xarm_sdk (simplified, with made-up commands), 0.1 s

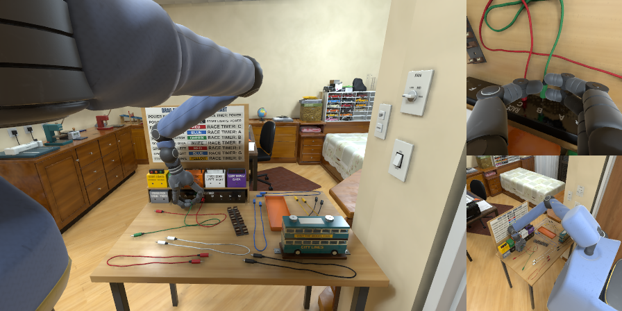R 775 -261 29, 5 -28 -96, 4 96 -28, 3, tips 0 -14 159, 15 9 160, -15 13 161. Base. Camera -122 -425 556, 95 -4 -31, -5 -100 -2
arm.set_servo_cartesian([774.5, -261.5, 28.8, -163.7, 3.7, 178.6])
arm.set_gripper_position(14)
arm.move_thumb(0.0, -13.9, 159.3)
arm.move_index(15.2, 9.4, 160.3)
arm.move_middle(-15.2, 12.8, 161.0)
base.move(0.0, 0.0, 0.0)

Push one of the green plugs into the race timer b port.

arm.set_servo_cartesian([785.7, -263.0, 24.0, -163.7, 4.1, 177.6])
arm.set_gripper_position(0)
arm.move_thumb(0.0, 2.1, 149.2)
arm.move_index(15.2, -2.4, 153.1)
arm.move_middle(-15.2, -2.1, 153.0)
